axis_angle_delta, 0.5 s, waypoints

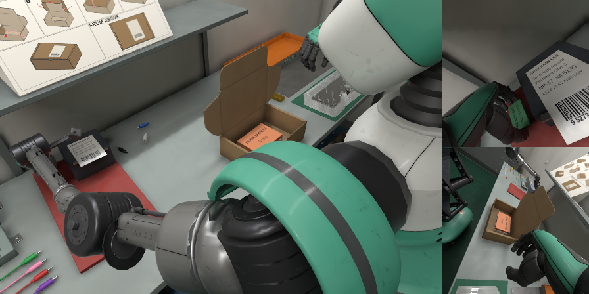R 497 -410 1002, 0 0 -100, 16 99 0, 32, tips 15 24 124, 21 70 126, 4 70 125, -13 71 121, -27 73 109. L 711 417 840, 6 1 -100, -99 -12 -7, 55, tips 16 -7 124, 21 -78 125, 4 -78 125, -13 -73 121, -28 -107 101. Base. Camera -64 349 1470, 62 -41 -67, -58 -82 -3

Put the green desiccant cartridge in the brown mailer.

right position: -0.1 0.0 0.0; gripper: 3.1; thumb: 0.0 0.0 0.0; index: 0.0 0.1 0.0; middle: 0.0 -0.1 0.0; little: 0.0 0.0 0.0
left position: -5.4 -2.7 8.2; rotation: 0.49 -0.64 -0.59 10.3; gripper: 4.1; thumb: 0.0 -1.5 -0.1; index: 0.0 0.8 -0.1; middle: 0.0 0.6 -0.1; ring: 0.0 0.1 0.1; little: 0.0 0.2 0.1
base: 0.0 0.0 0.0
